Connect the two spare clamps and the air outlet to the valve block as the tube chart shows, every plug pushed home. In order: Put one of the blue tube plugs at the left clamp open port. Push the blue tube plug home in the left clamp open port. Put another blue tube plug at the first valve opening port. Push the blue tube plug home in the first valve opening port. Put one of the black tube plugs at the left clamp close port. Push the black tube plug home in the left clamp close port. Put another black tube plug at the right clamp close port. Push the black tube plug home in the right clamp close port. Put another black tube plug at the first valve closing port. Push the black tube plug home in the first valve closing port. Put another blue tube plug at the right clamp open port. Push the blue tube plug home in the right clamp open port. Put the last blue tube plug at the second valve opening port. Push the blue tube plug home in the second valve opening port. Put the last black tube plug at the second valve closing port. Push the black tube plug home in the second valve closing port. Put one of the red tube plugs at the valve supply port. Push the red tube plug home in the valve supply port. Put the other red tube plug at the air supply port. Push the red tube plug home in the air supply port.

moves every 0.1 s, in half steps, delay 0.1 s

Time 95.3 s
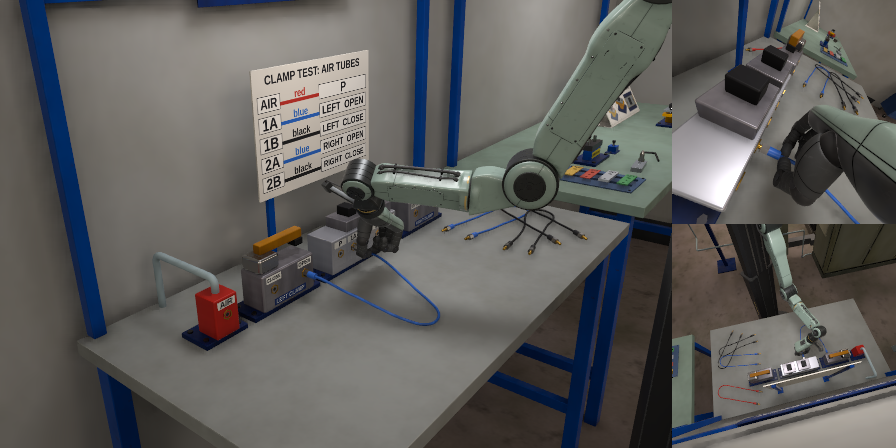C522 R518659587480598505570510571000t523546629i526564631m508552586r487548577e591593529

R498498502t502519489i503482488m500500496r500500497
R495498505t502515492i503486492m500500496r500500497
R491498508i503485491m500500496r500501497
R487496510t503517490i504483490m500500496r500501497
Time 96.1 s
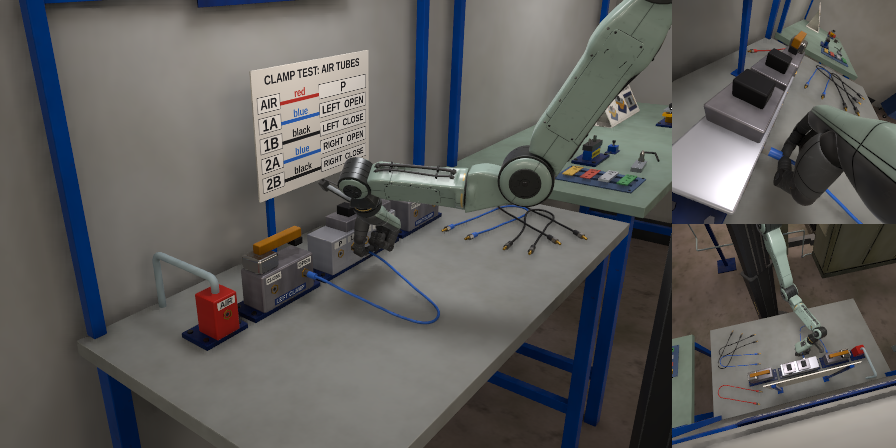C522 R516659588480598505570510571000t522547628i525564630m508553577r486550569e589592530

R484498513i504480487m500501499r500502499
R484498515
hold
hold
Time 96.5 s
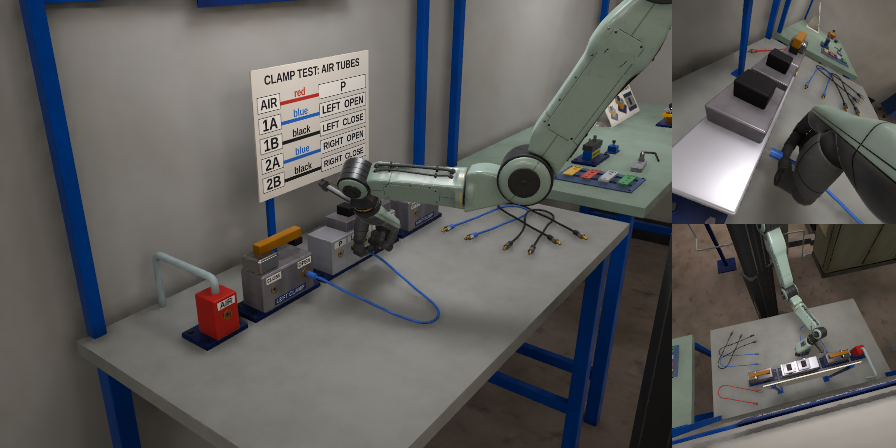C522 R516659588480598506570510571000t522547628i525564630m508554576r486552568e588591530

R491498508
R498498502
R502500498
R505500495
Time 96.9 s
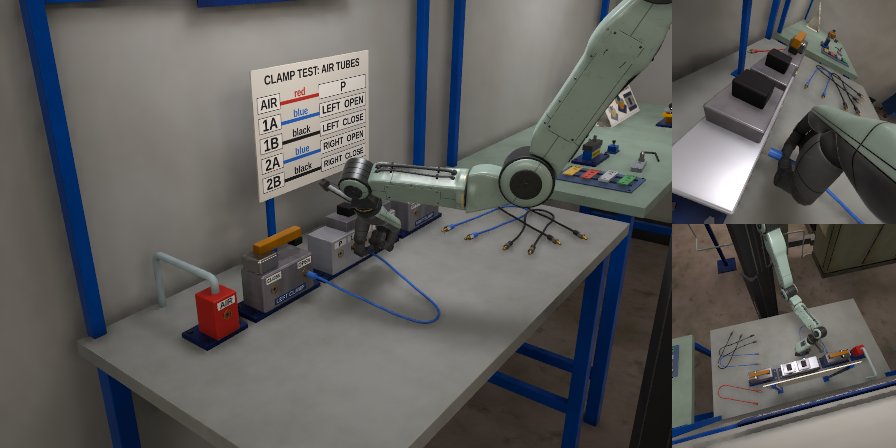C522 R516659588480598506570510571000t522547628i525564630m508554576r486552568e589592530

R508500497
R504500497t503519489i504481488r500500499
Rt502515491i503485491
Rt503518490i504483489
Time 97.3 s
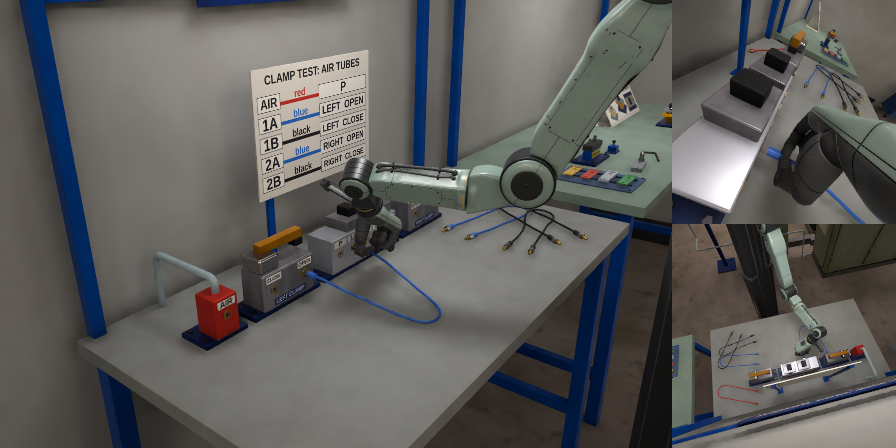C522 R517659587480598506570510571000t522547629i525564630m508554576r486552567e590592529

Rt503518489i504482488
R502500500t502512492i503489492m500499503r500499503
R500500502t500499498i500503498m500499507r500497508
R500498500t500489501i499513500m499499512r500499509
R502494498t500488502i498514501r500497508
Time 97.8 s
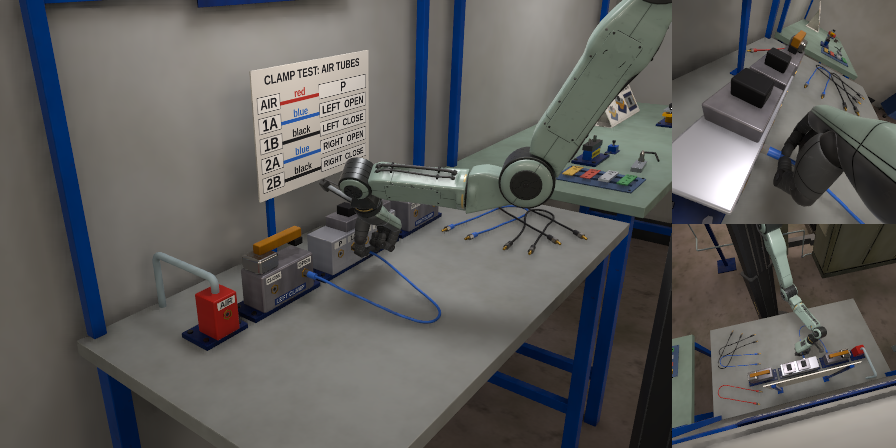C522 R516659588480598505570510571000t522546627i525566630m508553581r487550572e590592529

R506484497t500488501i498512501m500500506r500499506
R508472497t500496500i499504500
R516466499500492500500
R527466504502482500500t500502500i500499500m500500501
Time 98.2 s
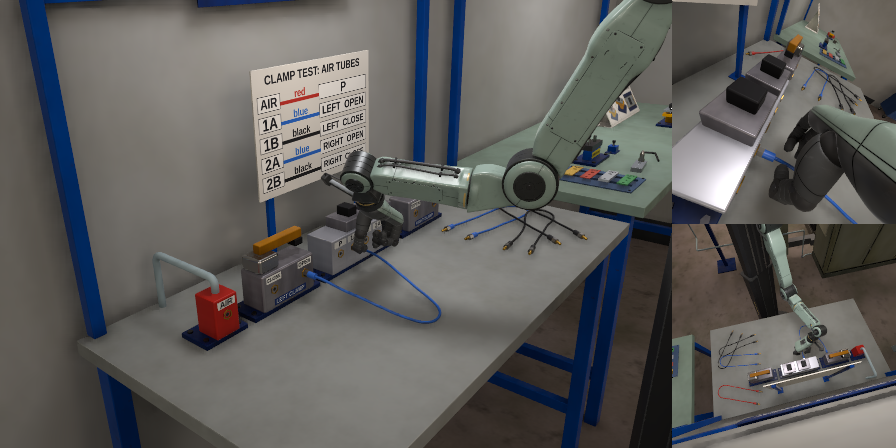C522 R518654587480598505569510571013t522534629i523579630m508553589r487548580e591593529

R542472509502474498500i500499500
R553480515500466498500
R560490518500464500500
R560498520502464500500
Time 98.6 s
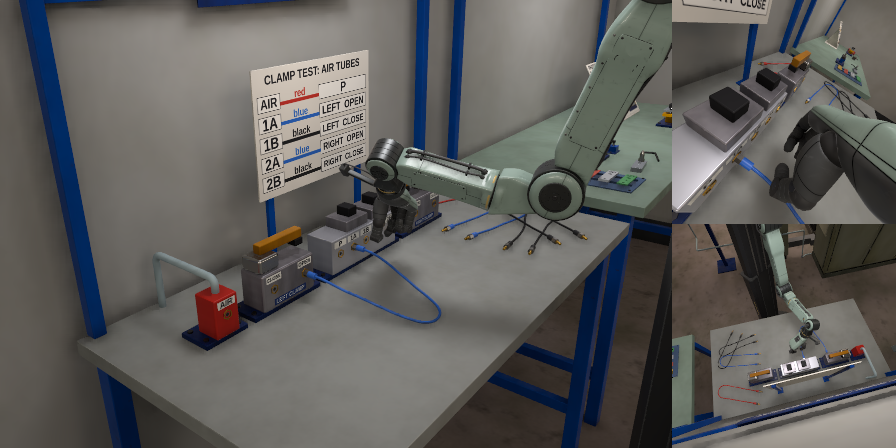C522 R528649589480598501552510585011t522535629i523578630m508552590r487549580e603597526

R560500520502462500500
R558500521502462500500
R558502521504464499500
R560502522504464499500
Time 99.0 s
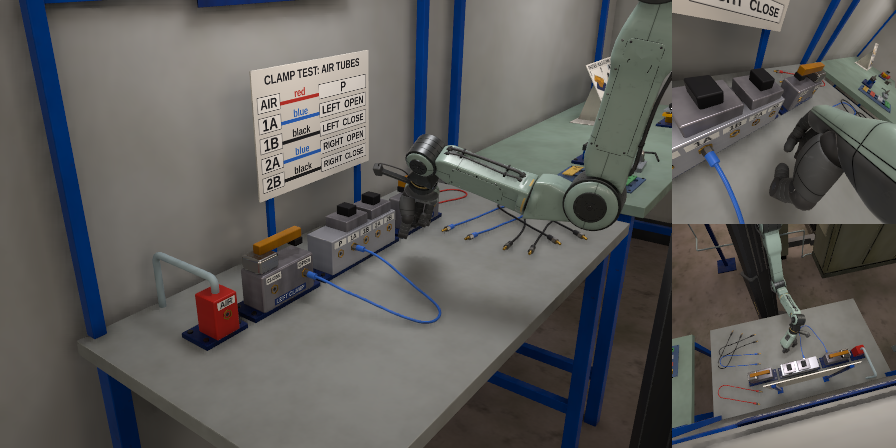C522 R539649593481598496528509595011t522535629i523578630m508552590r487549580e619601521

R560502522502464500500
R558502521502464500500
R558500521502464500500
R558500521502464500500
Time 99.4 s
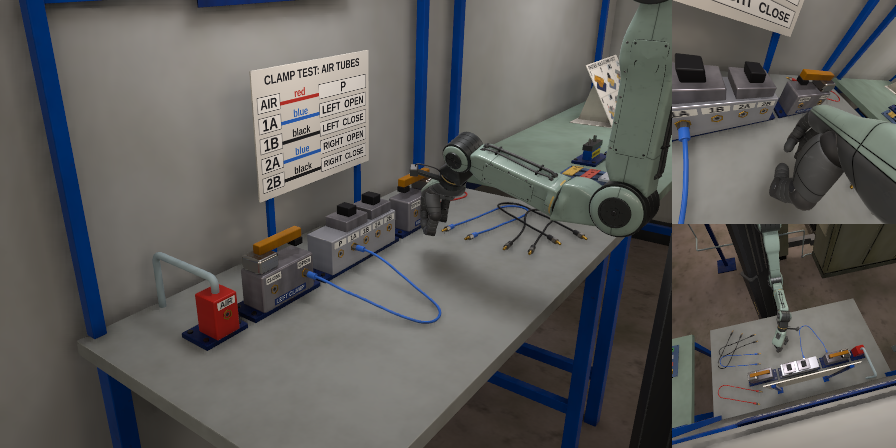C522 R554649599483598492497508600011t522535629i523578630m508552590r487549580e630602514

R558502521502464500500
R560502520502462500500
R559500523504462499500
R558500521504464499500
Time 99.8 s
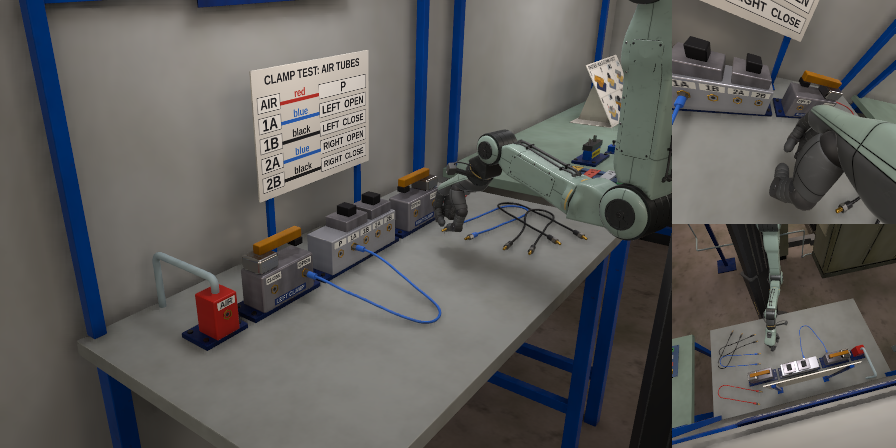C522 R568649603486598488468507595011t522535629i523578630m508552590r487549580e633602509

R558502521502464500500
R558502521502462500500
R558502521502462500500
R559502523500464498500
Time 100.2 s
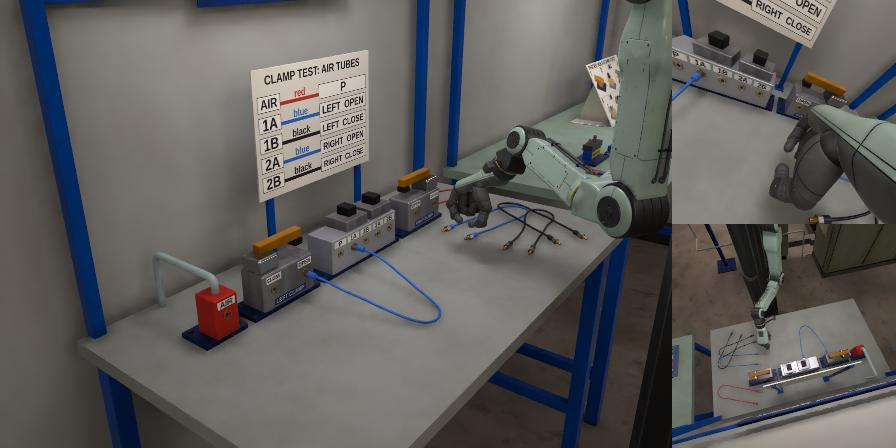C522 R581649608489598487443504582011t522535629i523578630m508552590r487549580e631602510

R558500521500464498500
R556500521502462500500
R556502521502462500500
R558502521500462498500
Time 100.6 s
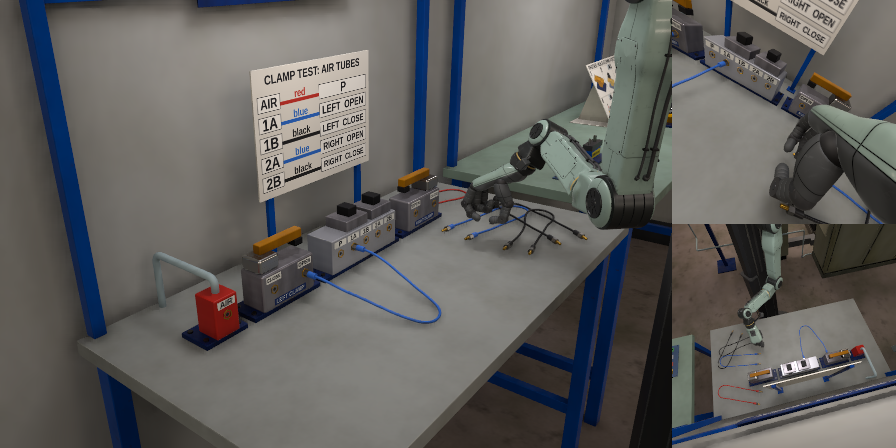C522 R594650612492599485422503562011t522535629i523578630m508552590r487549580e630602519

R558500521500464498500
R558500521500464500500
R558502521500462500500
R556502521500462500500
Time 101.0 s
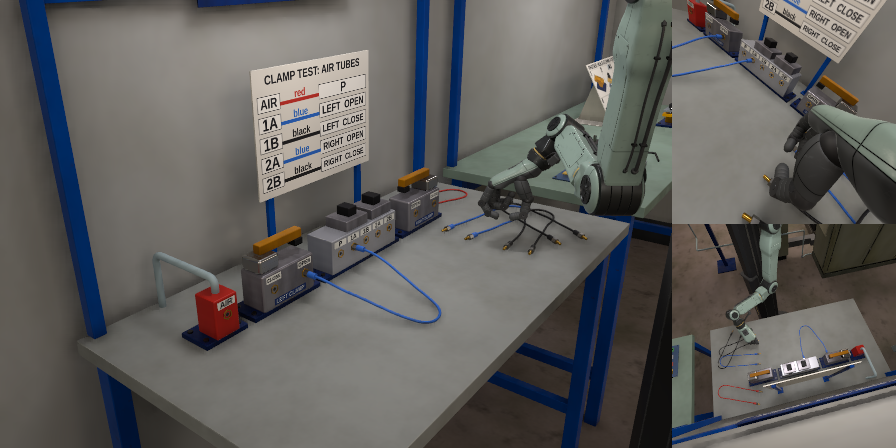C522 R607650617496599485407502537011t522535629i523578630m508552590r487549580e631600532

R556500521500464498500
R556500521500464498500
R556502519500462500500
R556504519500462500500
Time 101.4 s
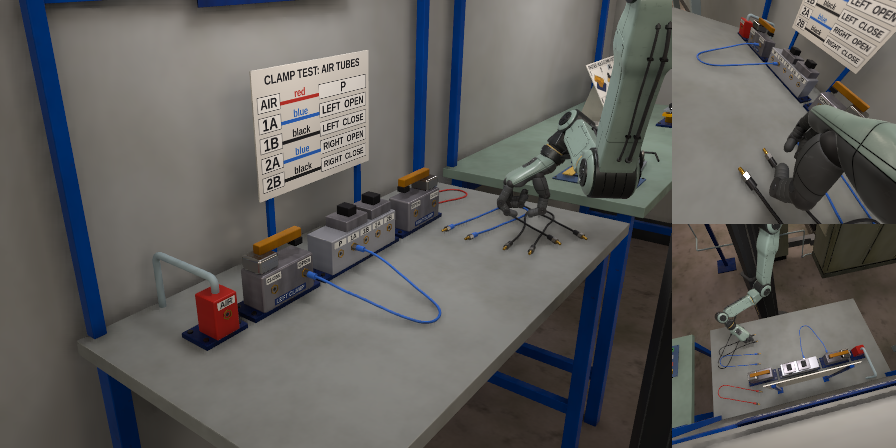C522 R618650621500599485401502513011t522535629i523578630m508552590r487549580e635596546

R558506521500464500500
R556510521500464500500
R554518519500462498500
R550524518500462498500
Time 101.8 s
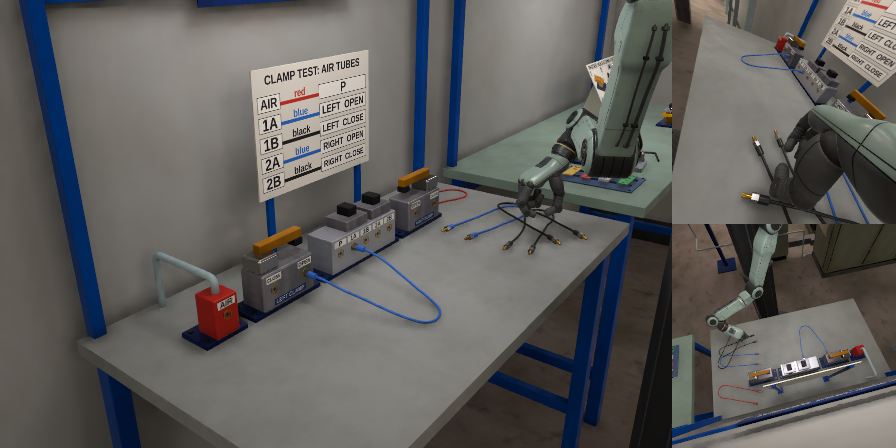C522 R633652626503599486402500481011t522535629i523578630m508552590r487549580e640590560

R545530515500464500500
R541534514500466500500
R528534510500474500500
R513528504500484500500
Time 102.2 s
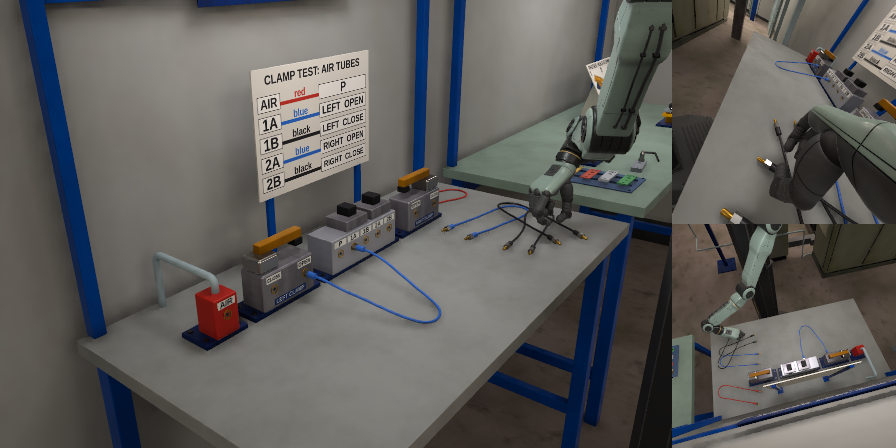C522 R642660629506599486411499455011t522535629i523578630m508552590r487549580e644581574

R504516499502492498500
R500504500
hold
hold
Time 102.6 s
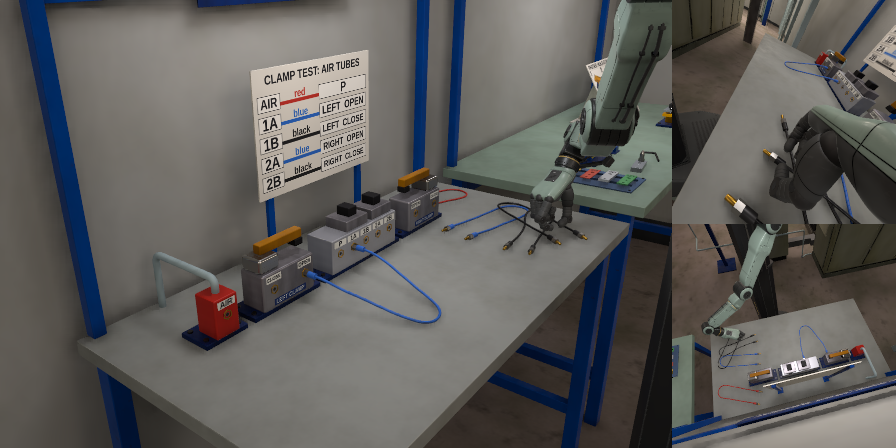C522 R643663629507599487413500450011t522535629i523578630m508552590r487549580e645578578

R494514499500508500500
R489526498500516500500
R491530495500518500500
R493530497500514500500
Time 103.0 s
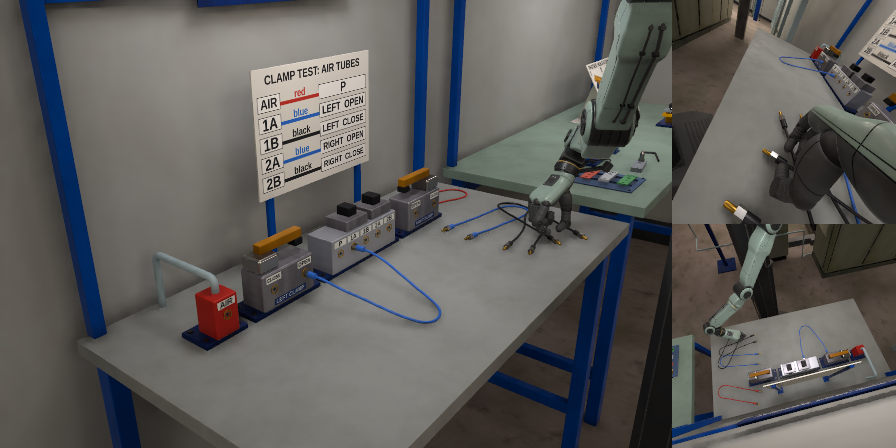C522 R642666629507599486410500457011t522535629i523578630m508552590r487549580e645578577

R498526498500508500500
R500518500
R500510500
hold
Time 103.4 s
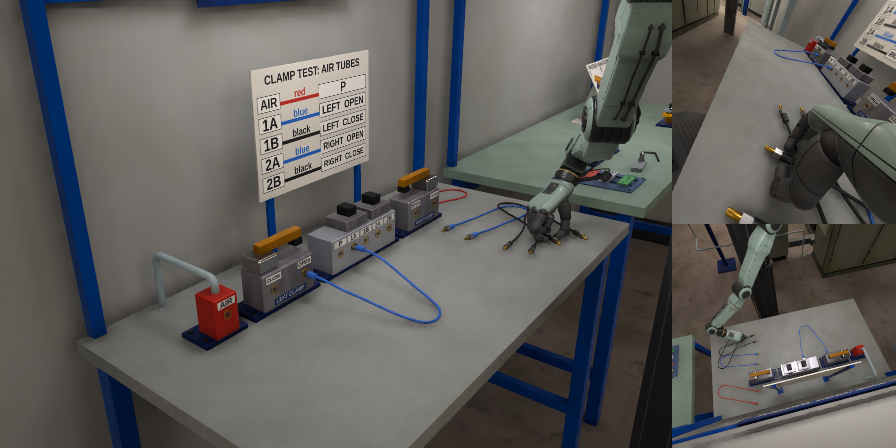C522 R641671629506599486408500462011t523536629i523578630m508552590r487549580e646577579

R500502500
Rt500500499i500498500r500500499
Rt500503499i501496499m500500497r500500497
Rt500505498i501493498m500499496r500500496
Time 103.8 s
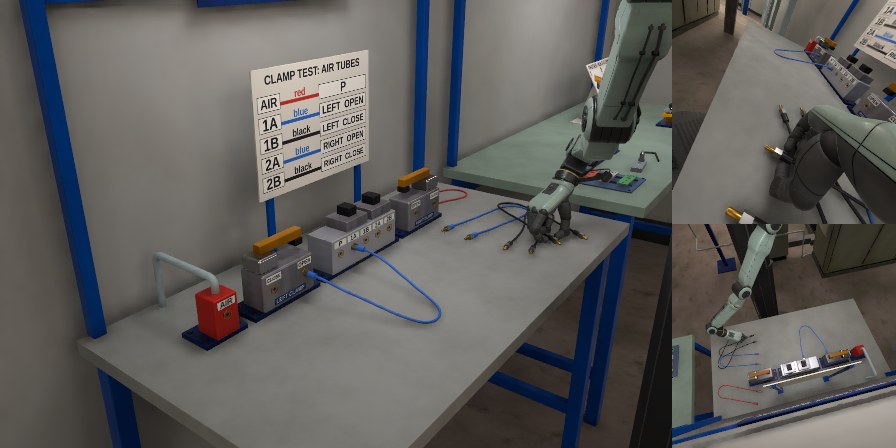C522 R641671629506599486408500462010t522536628i523578630m508552589r487549579e646577579

Rt500499501i500501500m500500501r500500501
hold
Ri499504501
hold
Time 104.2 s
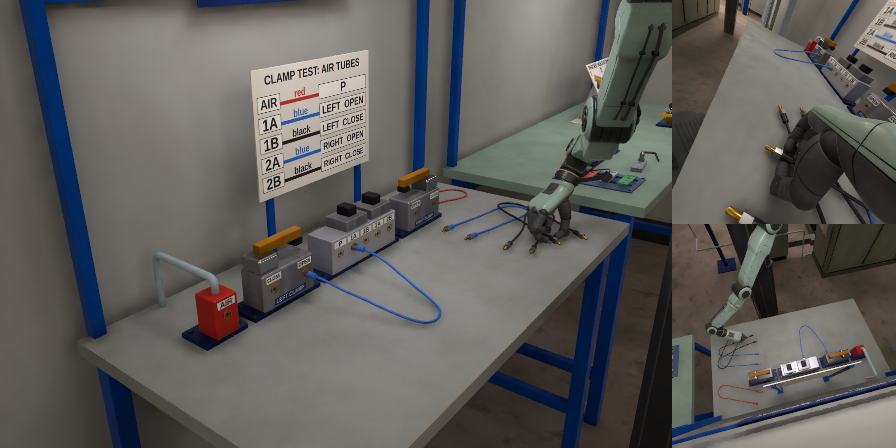C522 R641671629506599486408500462009t523537628i524577630m508552589r487549579e646577579

Rt500498501i500502502
Rt500502501i500498501
Rt500504500i501496500
Ri501495500
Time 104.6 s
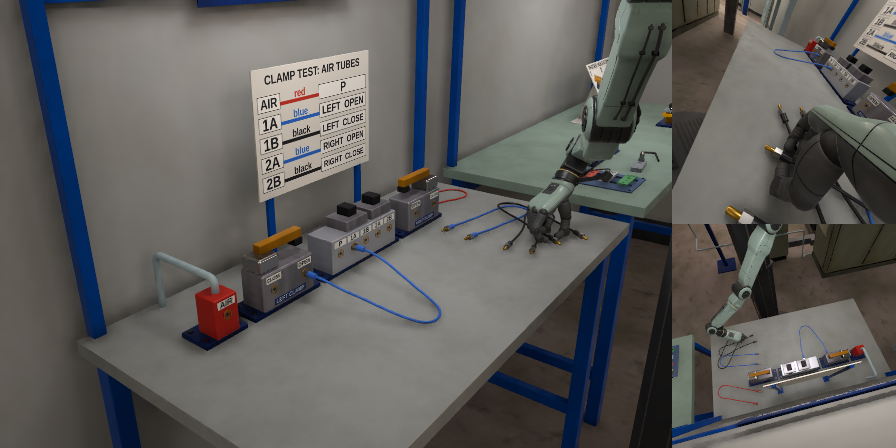C522 R641671629506599486408500462009t523537629i523577631m508552590r487549580e646577579

Ri501495500
Ri500495500
Ri500495500
Rt499501501i500495500
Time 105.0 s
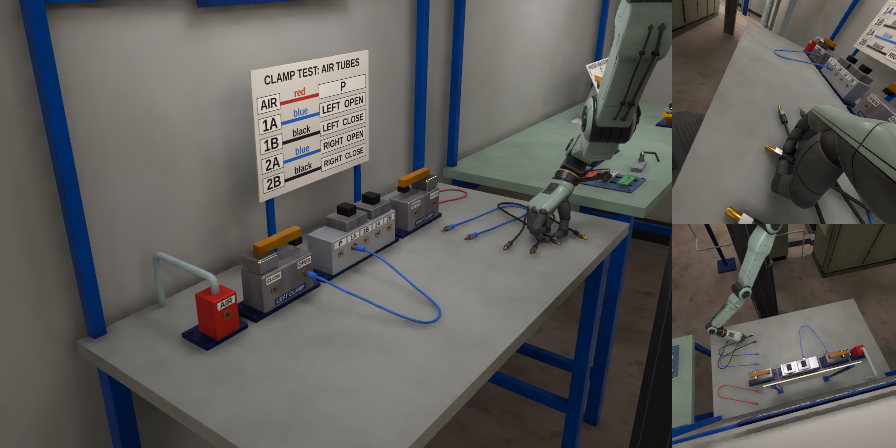C522 R641671629505599486408500462003t523540628i524573631m508552590r487549580e646577579

Rt500503501i501495500
Rt500501499i501497498
Rt501508496i502491495m500500497r500500497
Rt502514493i503485492m500499496r500500496
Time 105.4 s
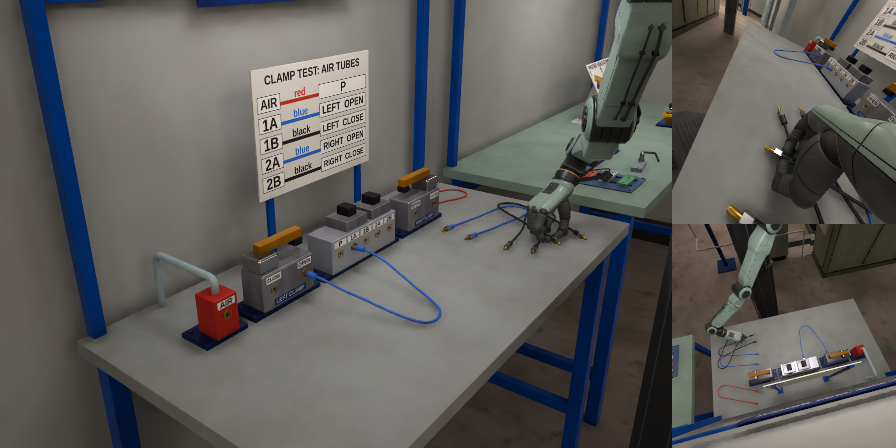C522 R641671629505599486408500462001t522541629i525570631m508552590r487549580e646577579

Rt502516492i503484492
R502496500m500500496r500500497
R500484498m500500496r500500497
R494470499502504500500m500500496r500500497
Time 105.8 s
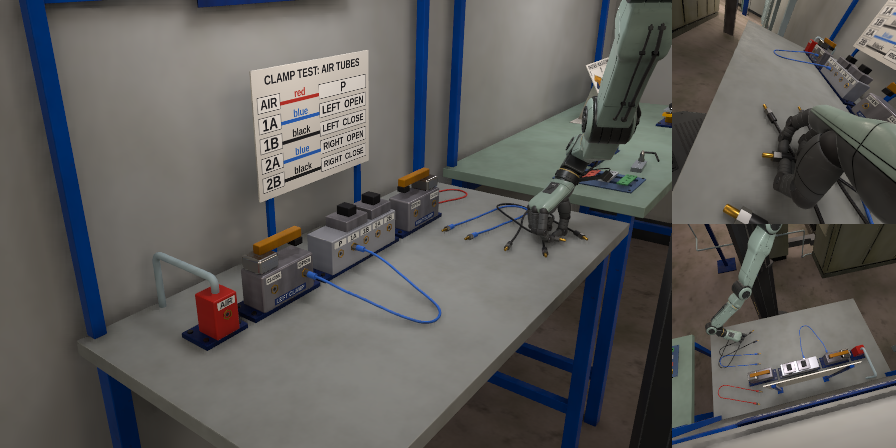C522 R642671629506599486408500462000t521543627i533567630m508552584r487549575e646577579

R485460496502510498500m500500496r500501497
R476456492500514498500i494488493m500500496r500501497
R460460488500520498500
R443466485501524496500m500501497r500501497
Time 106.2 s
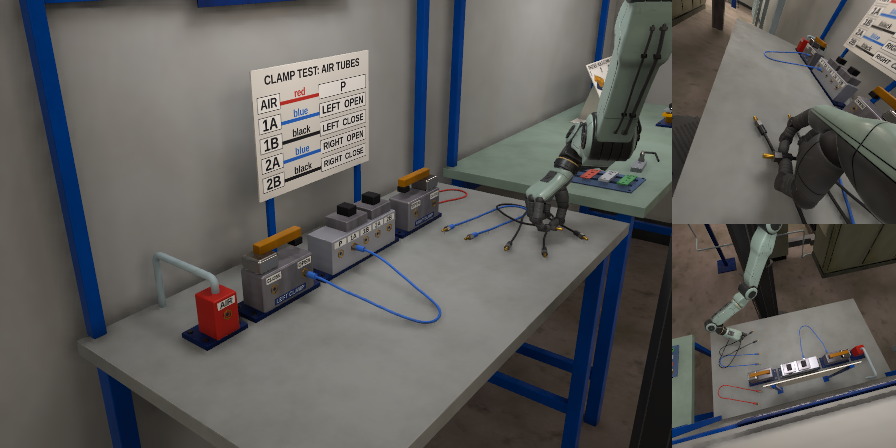C522 R637662628506599487405501470000t520544627i528568631m508552579r487550571e644584570

R430468481501528496500t504514493i503484490
R416470480501532496500
R407472477499536496500t502514493m500501498r500501498
R405472475499536496500
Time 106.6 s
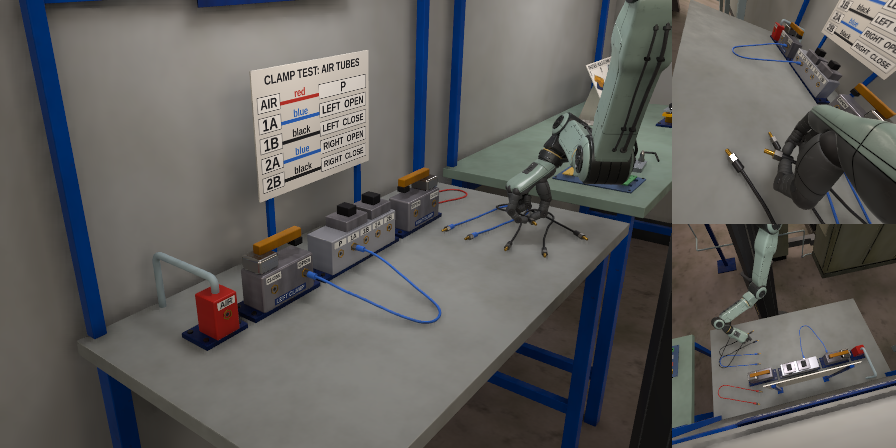C522 R621655624507599486400506492000t521543627i524568631m508553577r487551568e637593556

R405472475501536496500
R406472473499538496500
R408474469499538496500
R410480460499536496500
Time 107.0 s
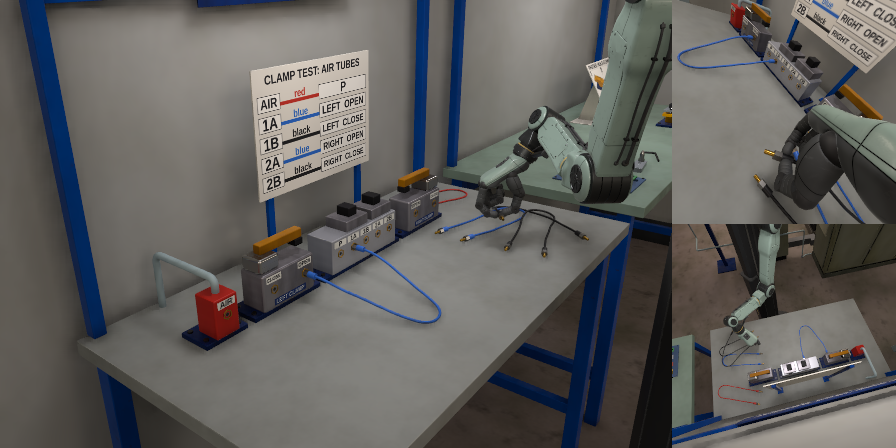C522 R600648618507598484403511521000t520543627i524568631m508554575r486551567e630598542

R413486452499536496500t502514494
R418492443499536496500
R422496436497536496500
R424498432497536496500
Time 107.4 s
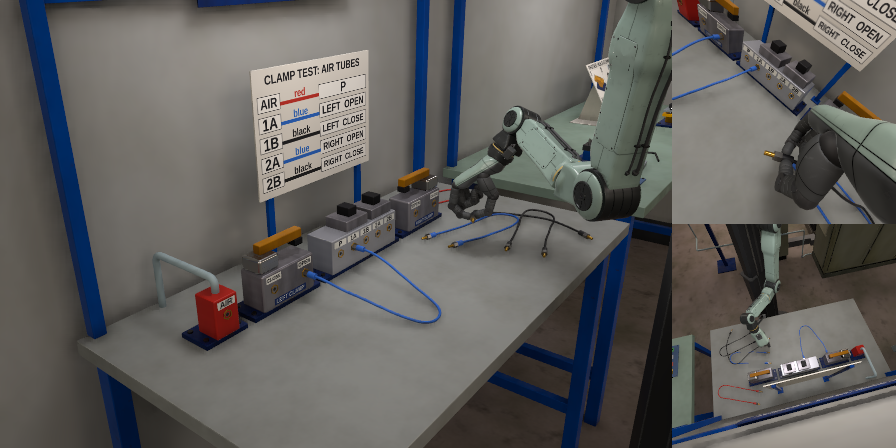C522 R582646607507598481413516547000t519543628i524568630m508554575r486551567e627601528

R426500431497536496500t502514493
R428500433497536496500
R428500435498534498500
R428500435496534499500
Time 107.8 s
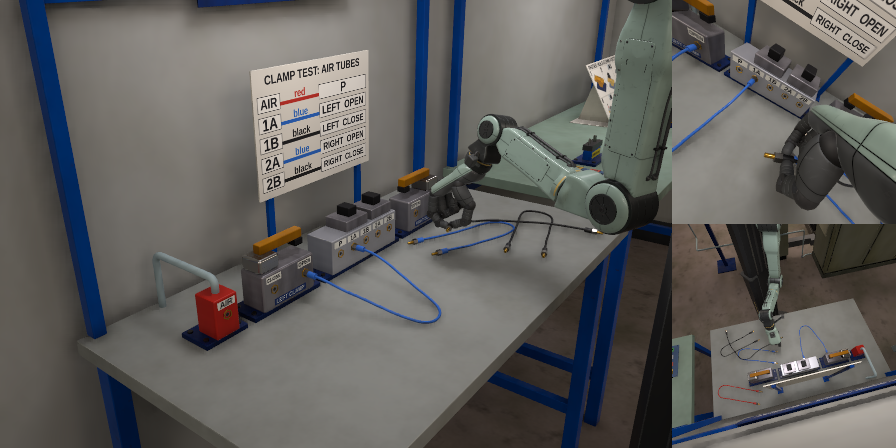C522 R565646592506597477430520568000t517543628i525568630m508554575r486551567e629602516

R431500436495534497500
R431500436495534497500
R428500435494536499500t502513494i503484490
R426500433494536499500
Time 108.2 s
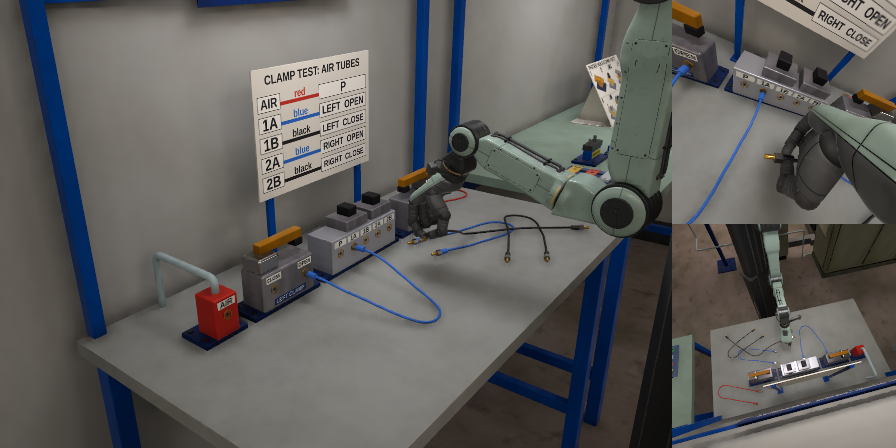C522 R549646577502596474451524584000t517543627i525568630m508554575r486551567e631602514

R426500433494536499500
R424500434494536499500i501487491
R424504434492536499500
R423506438492536499500
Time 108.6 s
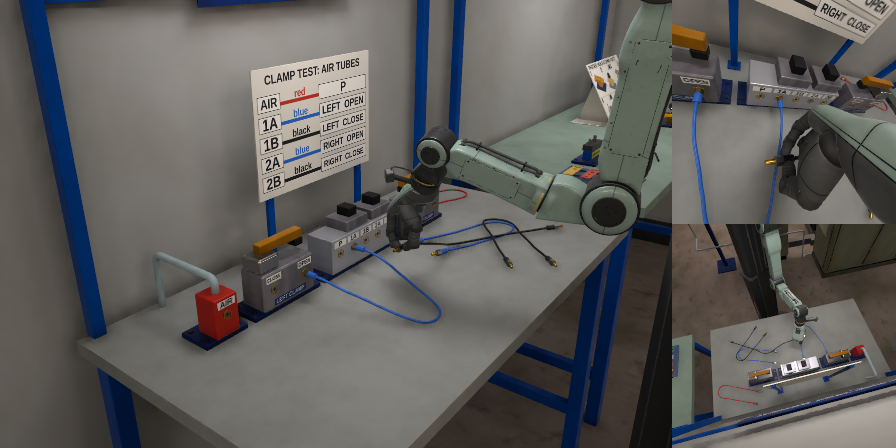C522 R532646562495595471476528593000t514543627i526566630m508554575r486551567e625602517

R421510440492536499500
R419514442492536499500
R418516445494536501500
R418518445494534501500
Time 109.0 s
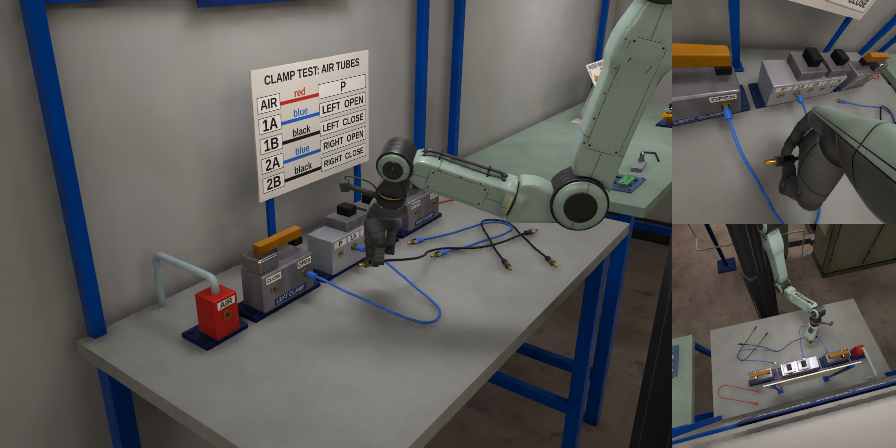C522 R514649549487594468504533594000t514543627i525566630m508554575r486551567e610600519

R418518445492534501500
R420518448492534501500
R425516452494534501500
R436514458494528503500
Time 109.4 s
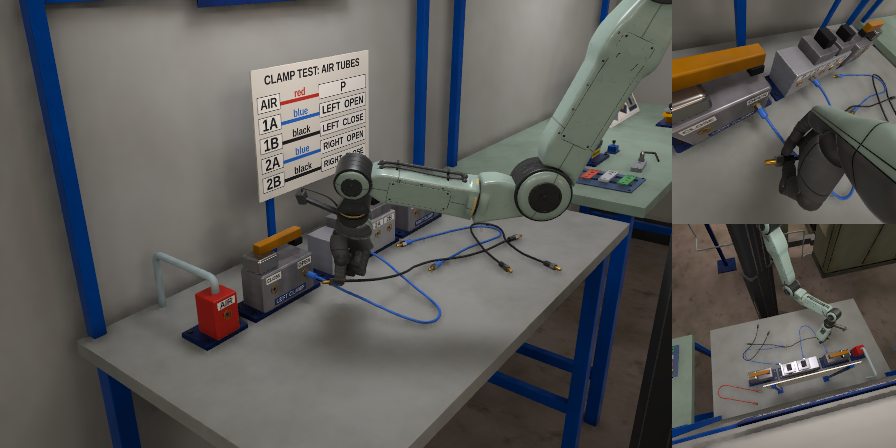C522 R496653537478592468528537589000t513543627i525566630m508554575r486551567e592594518

R450510466496522503500
R463506474496518503500
R473504482498512502500
R486502490498506500500
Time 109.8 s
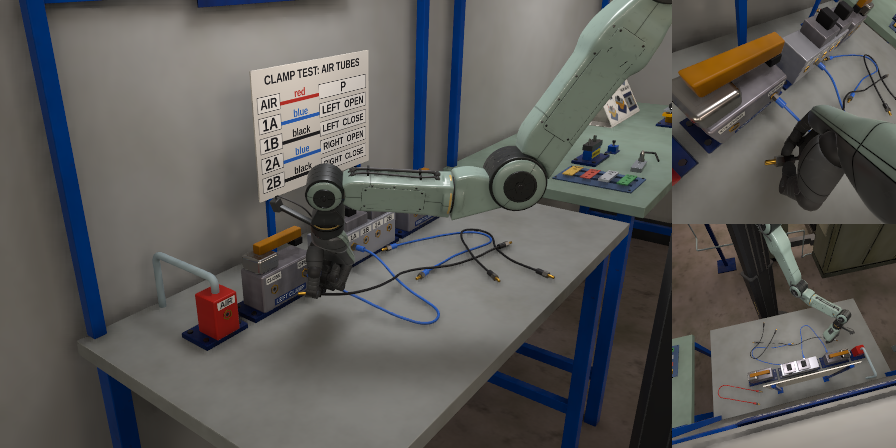C522 R485655529472591470542540582000t513543627i525566630m508554575r486551567e579588516

R495500497
hold
hold
hold
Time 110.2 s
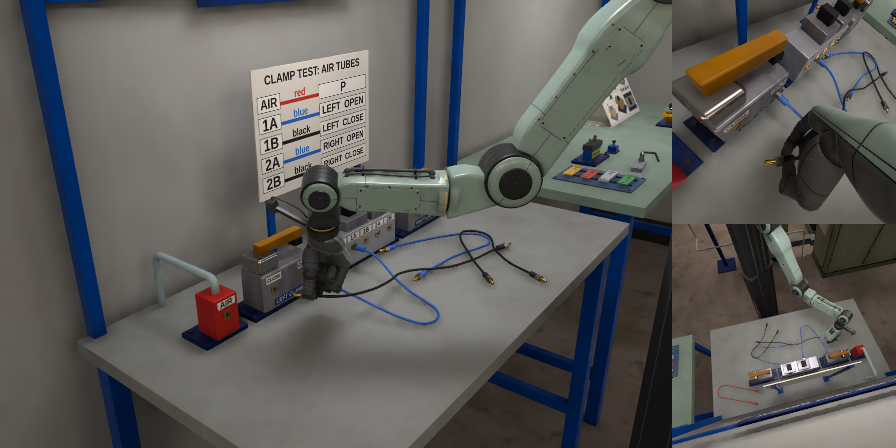C522 R484656529471591470543540581000t513543627i525566630m508554575r486551567e576586516

hold
R505508491510498496500
R512516484519496493500
R516522477527496489500
